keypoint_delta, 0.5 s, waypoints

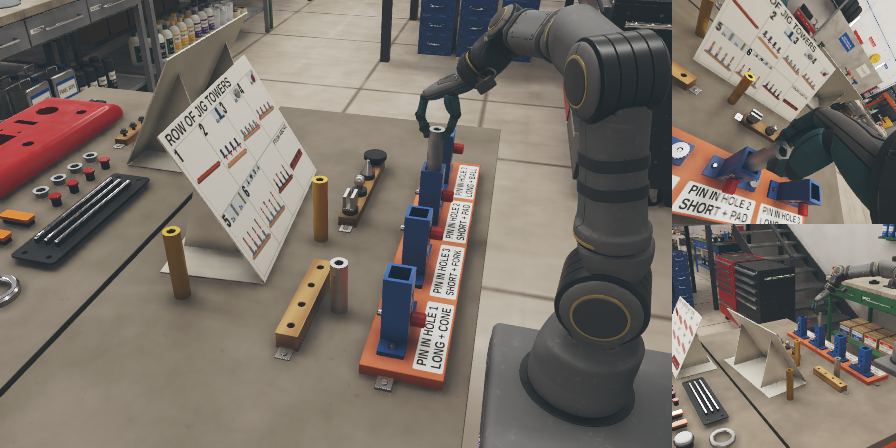R 176 434 971, 0 100 1, -86 0 51, 20, tips 11 21 104, 18 54 105, 3 54 106. Base. Camera 1521, 0 54 84, 100 0 0

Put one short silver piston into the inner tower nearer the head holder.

R500534499488500508513500493t503524491i499484494m501492497 B500500500
